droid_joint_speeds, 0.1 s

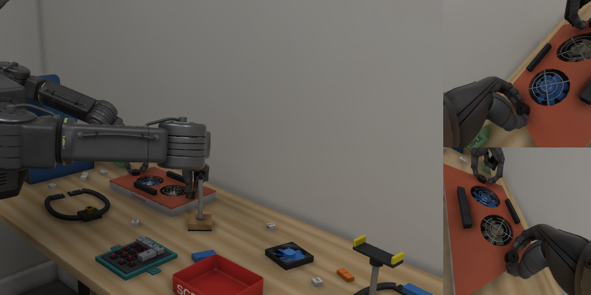R joints 86 28 -103 85 74 -40 22, 588 -27 44, -1 -1 -100, 72 70 -1, 30, tips 13 19 104, 20 62 105, 5 61 105, -8 34 55, -18 33 50. L joints 84 54 -103 109 45 -57 70, 549 207 45, 0 0 -100, -100 4 0, 29, tips 13 -20 104, 20 -61 105, 5 -62 105, -9 -33 55, -18 -33 50. Torso joints 670. Base. Camera -202 -1167 629, 59 75 -31, 79 -61 3

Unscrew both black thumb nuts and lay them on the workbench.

[0.00, 0.02, 0.00, 0.01, 0.01, 0.01, -0.01, 0.58, 0.000, 0.000, 0.000, 0.000, 0.000, 0.000, 0.000, 0.000, 0.000, 0.000, 0.000, 0.000, 0.000, 0.000, 0.000, 0.00, -0.02, 0.00, -0.02, 0.01, 0.01, -0.01, 0.59, 0.000, 0.000, 0.000, 0.000, 0.000, 0.000, 0.000, 0.000, 0.000, 0.000, 0.000, 0.000, 0.000, 0.000, 0.000, 0.000, 0.000, 0.000, 0.00]
